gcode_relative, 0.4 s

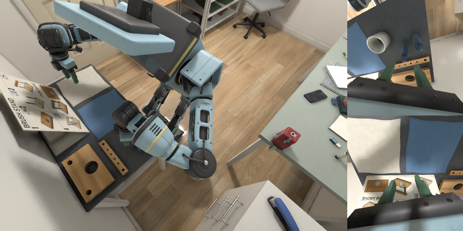R 434 -271 943, 15 3 -99, -20 98 0, 50. L 439 152 888, 18 -12 -98, 57 82 0, 50. Base. Camera 497 475 1567, -38 -32 -87, -69 72 3

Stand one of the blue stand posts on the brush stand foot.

T2 G91 G1 X3.0 Y-6.2 Z-40.6
